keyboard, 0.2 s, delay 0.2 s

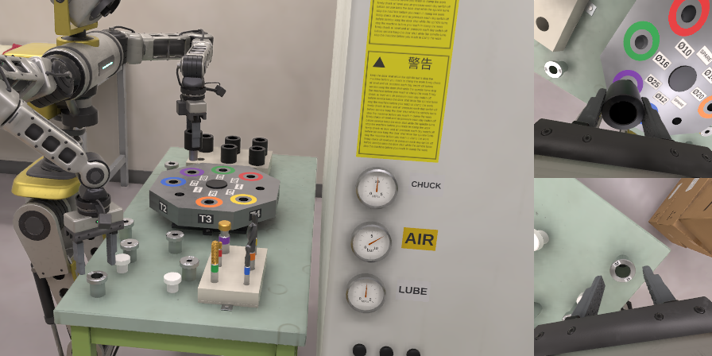R -327 691 1261, 0 100 0, -75 0 -66, 60. L -181 590 1814, 0 100 1, 34 0 -94, 51. Base. Camera 767, 2 36 93, 100 -5 0

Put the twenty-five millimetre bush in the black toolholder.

L> f1 s1 x10
